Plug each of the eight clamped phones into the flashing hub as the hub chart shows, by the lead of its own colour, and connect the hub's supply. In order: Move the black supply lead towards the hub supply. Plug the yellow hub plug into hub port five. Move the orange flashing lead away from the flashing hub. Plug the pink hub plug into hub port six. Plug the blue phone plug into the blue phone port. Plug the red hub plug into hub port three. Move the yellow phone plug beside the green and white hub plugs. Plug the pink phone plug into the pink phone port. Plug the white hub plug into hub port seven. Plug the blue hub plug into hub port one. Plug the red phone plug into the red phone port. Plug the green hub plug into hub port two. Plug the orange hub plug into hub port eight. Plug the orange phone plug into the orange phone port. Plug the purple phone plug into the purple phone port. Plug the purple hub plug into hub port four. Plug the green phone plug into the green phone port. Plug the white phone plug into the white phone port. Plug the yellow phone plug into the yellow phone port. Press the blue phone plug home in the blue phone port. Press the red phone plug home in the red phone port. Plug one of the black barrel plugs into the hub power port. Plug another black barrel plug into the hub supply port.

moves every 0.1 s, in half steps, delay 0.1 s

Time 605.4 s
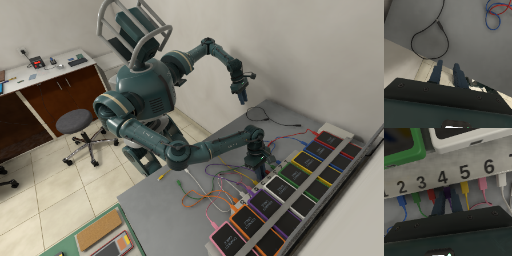C541 R553685370519595473421499439015e472627360 L554665480527594478437500422027e511609562

R516502480
R512502485
R509502487
R506502491
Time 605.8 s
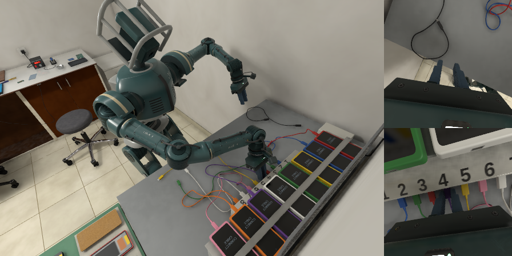C541 R554685369519595474421499439015e472627360 L554665480527594478437500422027e511609562

R502502496
R502502499
hold
hold
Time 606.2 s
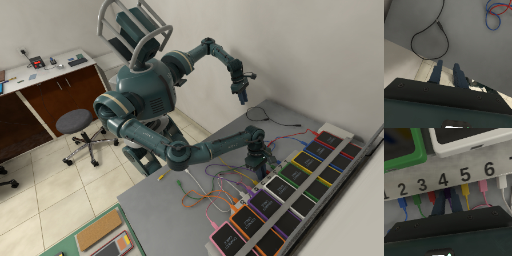C541 R554685369520594473421499439015e472627359 L555665480527594478437500422027e511609561

R502500499500500500510
R502500499500500500509
hold
hold
R498494501
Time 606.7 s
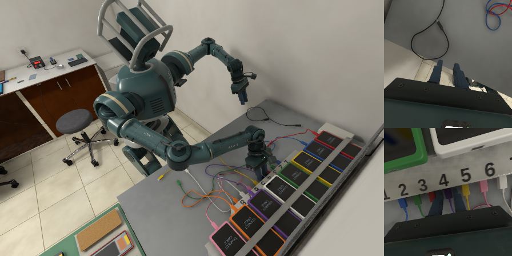C541 R554685369520594473421499439024e472627360 L555665480527594478437500422027e511609561

R495474503
R494446506502496499500
R494418506502484499500e493458474
R493402507500470500500e487450468
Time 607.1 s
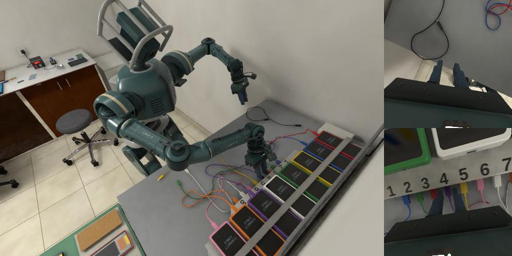C541 R553677370521594474422500437024e471622356 L555665480527594478437500422027e511609562

R489402505500456500500e482452464
R477412505500446500500
R459428503500438500500
R442448502501434502500
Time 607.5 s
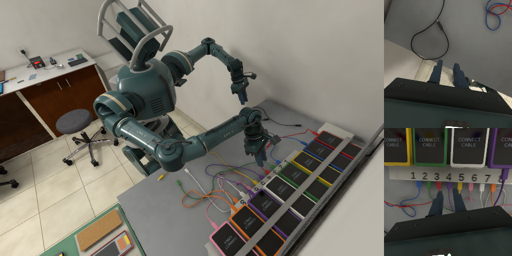C541 R549657371530594482448500414024e464614346 L555665480527594478437500422027e511609562

R430470502501434502500
R423486502500432500500
R423498502500430500500
R425502501501430502500e429504455
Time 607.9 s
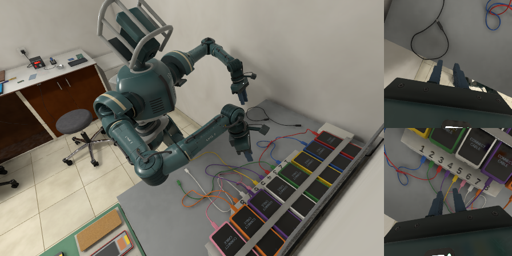C541 R536651371534594496490500401024e453614337 L555665480527594478437500422027e511609562

R425506501501430502500
R426508500501428502500
R427512502501428502500
R430518502501430502500
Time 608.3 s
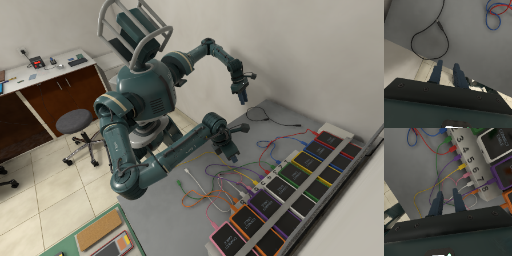C541 R520651371532594513541499409024e439616328 L555665480527594478437500422027e511609562

R432522501501430502500
R431526499501428502500
R431530499502428499500
R432534501502430499500
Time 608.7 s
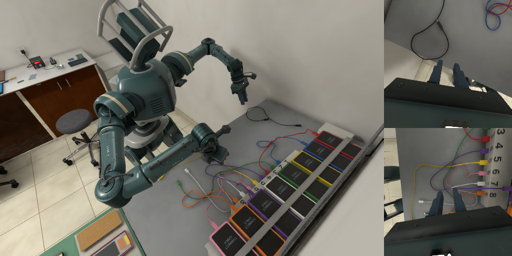C541 R505656372520594527582500442024e428620325 L555665480527594478437500422027e511609562

R432536501500430500500e469506496
R429536500498432501500
R426538500500434500500
R423540499501434502500
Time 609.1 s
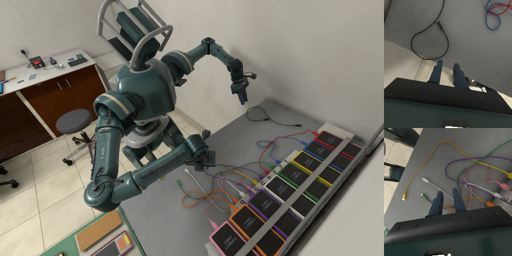C541 R490663372504594534600499490024e419622324 L555665480527594478437500422027e511608562

R422542500501438502500
R420544501500444500500
R427544502500456500500
R443540501500472500500
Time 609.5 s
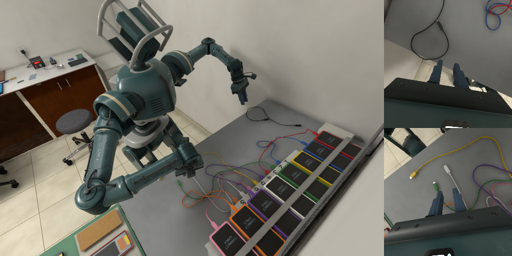C541 R473672372488594532593500535024e411625324 L555665480527594478437500422027e511608562

R464532499500486500500
R481522500
R491512501
R496506500
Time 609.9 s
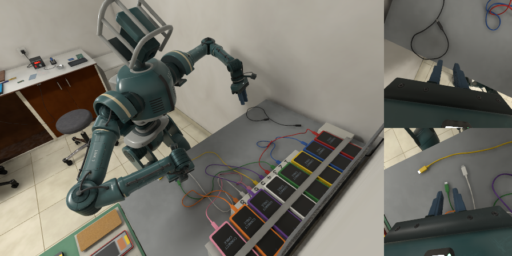C541 R464679372484594530588500548024e405626324 L555665480527594478437500422027e511608562

hold
hold
R497522502500504500500
R492542503501508502500
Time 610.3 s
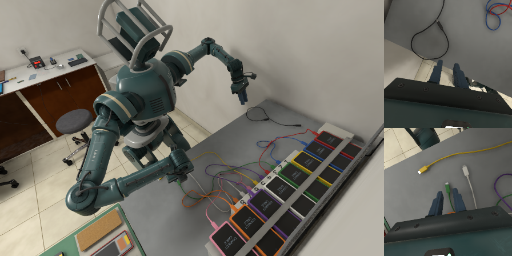C541 R464680372484594530588500548024e404626324 L555665480527594478437500422027e511608562

R494546502501508502500
R498538501
R499530503
R498522501
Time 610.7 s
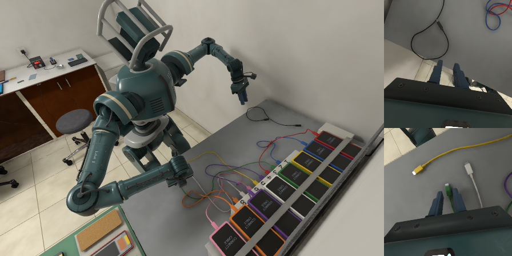C541 R463689372484594531590500544024e403629325 L555665480527594478437500422027e511608562

R500510500
hold
R500504500500502500476
hold
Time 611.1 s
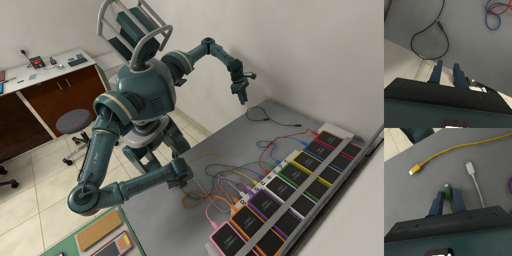C541 R463691373485594531590500544024e403630325 L555665480527594478437500422027e511608562

R499504498
hold
hold
hold
hold
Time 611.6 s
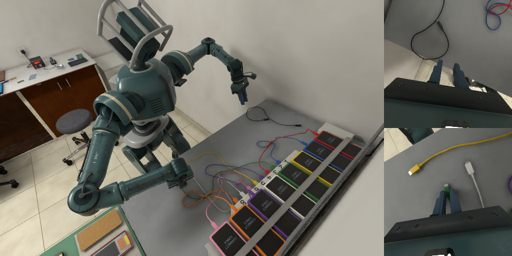C541 R463691373485594531590500543011e403630325 L555665480527594478437500422027e511608562

hold
R514490510500502500500
R530476524500508500500e535500499
R548460541500524500500e547498499
R557450549498540501500e549498499
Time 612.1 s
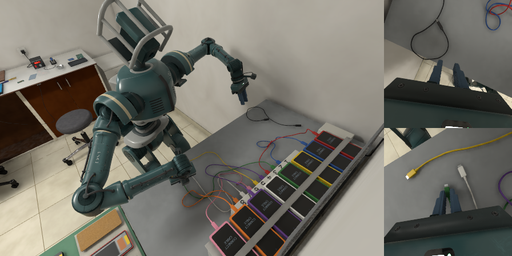C541 R467688376487594532592500539011e406630325 L555665480527594478437500422027e511609561

R561448551500552500500
R560450549500558500500
R560452542500564500500
R560454535500566500500
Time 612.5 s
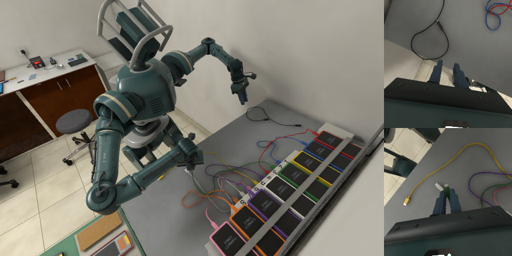C541 R482676388502594534600500494011e419630326 L555665480527594478437500422027e511609561

R561454525500566500500
R563454517500568500500
R563456505500570500500
R563458498500570500500
